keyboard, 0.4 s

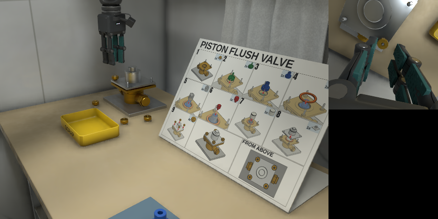R -175 271 1126, -1 100 0, -63 -1 -78, 31. Camera 437, 0 38 92, 100 0 0

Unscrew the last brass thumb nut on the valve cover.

> a1 f4 w2
